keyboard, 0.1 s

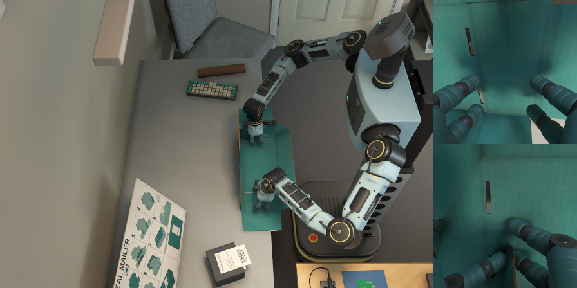R 101 1593 1071, 7 100 -1, 0 -1 -100, 64, tips 19 -70 129, 19 10 130, -19 9 128, -19 -5 123. L 98 1567 770, -20 97 15, -5 14 -99, 50, tips 19 34 130, 19 -33 131, -19 -32 131, -19 33 131. Base. Camera 2409, -4 83 55, 100 5 0

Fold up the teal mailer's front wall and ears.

R> z3 L> a12 s20 i1 j1 z9
